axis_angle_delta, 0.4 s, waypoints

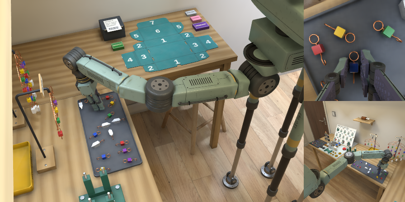R 778 -270 27, -19 8 -98, 37 93 0, 19. Base. Camera 813 715 983, -19 -68 -71, -95 30 -4

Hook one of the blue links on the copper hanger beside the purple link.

gripper: 1.0
base: 0.0 0.0 0.0
